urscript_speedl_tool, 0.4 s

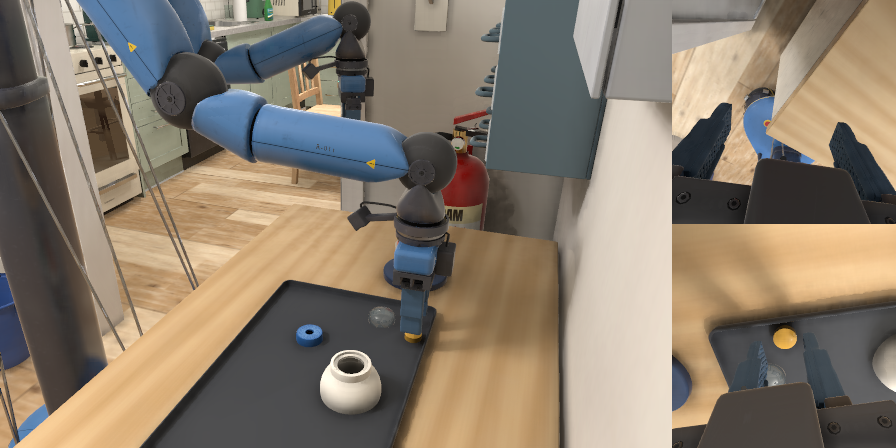R 108 430 624, 0 100 1, -31 1 -95, 36. L 31 304 1128, 0 100 0, 6 0 -100, 94. Base. Camera 473, 0 42 91, 100 0 0

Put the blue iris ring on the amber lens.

speedl(in_tool([-0.014, 0.002, 0.037, 0.00, 0.01, 0.00]), a=5) # right
rq_move(157) # right
speedl(in_tool([0.000, 0.000, 0.000, 0.00, 0.00, 0.00]), a=5) # left
rq_move(0) # left
set_base([0.000, 0.000, 0.000])
